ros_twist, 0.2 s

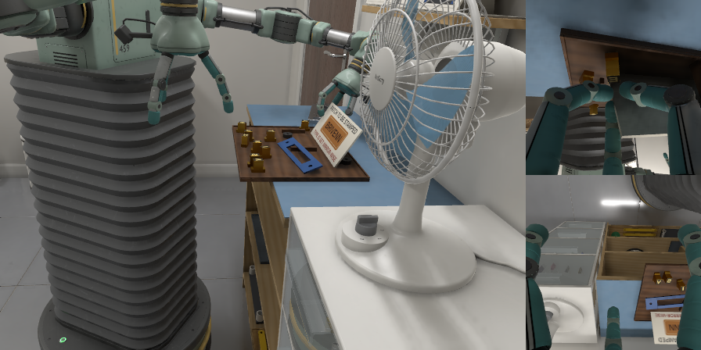R 383 -240 199, 0 0 -100, 0 100 0, 142, tips 0 -82 147, 71 41 147, -71 41 147. L 522 319 63, -39 -41 -82, 90 -37 -24, 12, tips 0 16 142, 8 -4 140, -15 -10 143. Base. Camera 772 -851 391, -32 85 -41, 93 37 5

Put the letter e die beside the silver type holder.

right_twist: {linear: {x: 0.002, y: 0.000, z: -0.001}, angular: {x: 0.00, y: 0.00, z: 0.00}}
right_gripper: {position: 0.142}
right_thumb: {thumb_x: 0.000, thumb_y: 0.000, thumb_z: 0.000}
right_index: {index_x: 0.000, index_y: 0.000, index_z: 0.000}
right_middle: {middle_x: 0.000, middle_y: 0.000, middle_z: 0.000}
left_twist: {linear: {x: -0.001, y: 0.000, z: -0.004}, angular: {x: 0.00, y: 0.00, z: 0.00}}
left_gripper: {position: 0.040}
left_thumb: {thumb_x: 0.000, thumb_y: 0.000, thumb_z: 0.000}
left_index: {index_x: 0.000, index_y: 0.000, index_z: 0.000}
left_middle: {middle_x: -0.018, middle_y: -0.008, middle_z: 0.005}
cmd_vel: {linear: {x: 0.000, y: 0.000}, angular: {z: 0.00}}
